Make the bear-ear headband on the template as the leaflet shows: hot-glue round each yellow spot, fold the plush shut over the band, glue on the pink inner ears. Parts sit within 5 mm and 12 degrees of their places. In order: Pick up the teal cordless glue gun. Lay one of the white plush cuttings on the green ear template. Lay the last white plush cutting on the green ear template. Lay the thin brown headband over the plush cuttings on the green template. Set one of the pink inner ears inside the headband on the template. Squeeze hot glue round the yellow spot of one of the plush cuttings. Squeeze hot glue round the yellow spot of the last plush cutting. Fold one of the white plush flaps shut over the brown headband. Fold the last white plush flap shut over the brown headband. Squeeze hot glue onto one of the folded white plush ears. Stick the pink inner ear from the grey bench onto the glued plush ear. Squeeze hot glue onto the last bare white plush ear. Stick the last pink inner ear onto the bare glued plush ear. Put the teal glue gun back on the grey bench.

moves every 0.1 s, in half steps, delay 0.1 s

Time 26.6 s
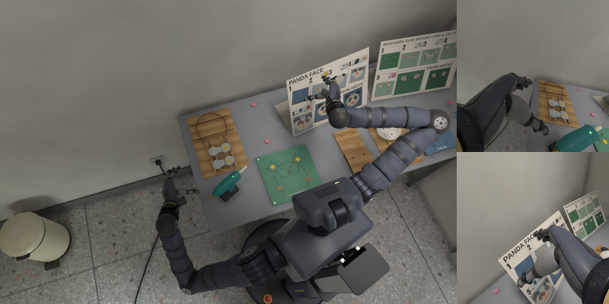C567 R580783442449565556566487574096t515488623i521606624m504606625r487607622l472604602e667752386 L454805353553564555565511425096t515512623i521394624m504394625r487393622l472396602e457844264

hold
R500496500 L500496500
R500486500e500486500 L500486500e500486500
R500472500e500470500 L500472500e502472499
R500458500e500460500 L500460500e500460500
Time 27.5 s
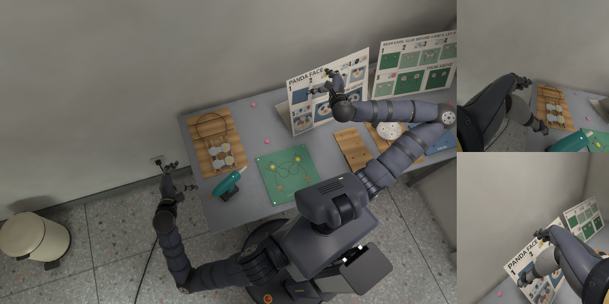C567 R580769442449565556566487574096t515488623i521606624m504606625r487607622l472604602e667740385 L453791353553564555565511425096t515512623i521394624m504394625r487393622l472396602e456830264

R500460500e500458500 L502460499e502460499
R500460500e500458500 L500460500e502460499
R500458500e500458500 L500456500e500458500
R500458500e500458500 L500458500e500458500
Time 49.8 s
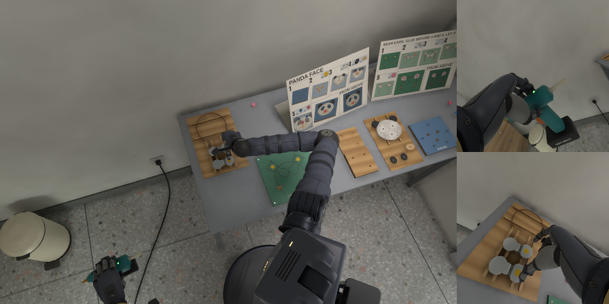C567 R490843405487599496471500596048t515502627i515587621m506543575r490540566l479539560e584784382 L403785273474583550538556427035t516475624i521426625m505425625r488425621l473430609e453782160

R502542525501492502500t500501497i500496492
R503526512500496500500t500505493i500497494
Rt500506491
Ll499501500
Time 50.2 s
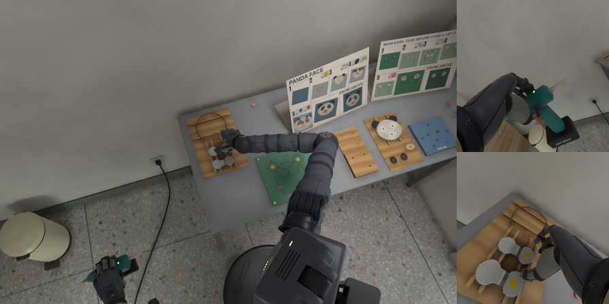C567 R490850410487599495467500594040t516507621i515581612m506543575r490540566l479539560e584786382 L403785273474583550538556427035t516475624i521426625m505425625r488425621l473430609e453782160

Rt500503492
R500502500t500504497i500498499
R500514500t499499500i500498497
R498528501500498500500t500503494e496514495
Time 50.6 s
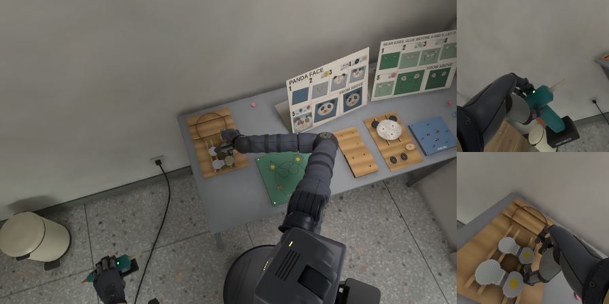C567 R490851410487599495467500594034t515512613i515580611m506543575r490540566l479539560e584787381 L403785273474583550538556427035t516475624i521426625m505425625r488425621l473430609e453782160

R498536501t500510498i501492499m500500498r500500499l500501498e493518494
R498536501t500501498i500500499m500500499r500501500l500501500
R500532500t500502501i500497499l500500499
R500522500t501497497i500504500m500500501r500500501l500500501
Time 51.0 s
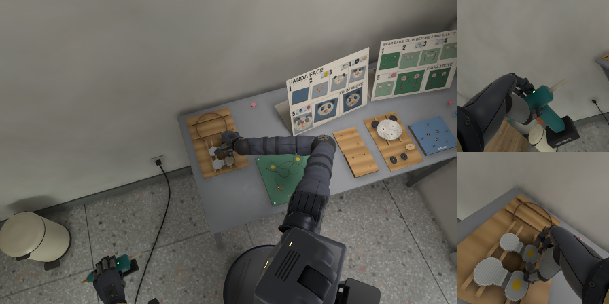C567 R489858411487599495466500594028t515517611i516576608m506543573r490540566l478539559e583792379 L403785273474583550538556427035t516475624i521426625m505425625r488425621l473430609e453782160

R502514499
Rt501499497
hold
Rt500499499
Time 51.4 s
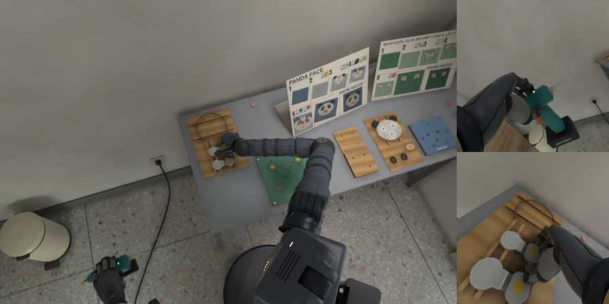C567 R489860411487599495466500594030t515516607i516578609m506543574r490540566l478539560e582792379 L403785272474583550538556427035t516475624i521426625m505425625r488425621l473430609e453782160

Rt501501499i500498499
R501502497t501504499i500496499
R502500499t501505499i500496499
Rt501505500i501495500
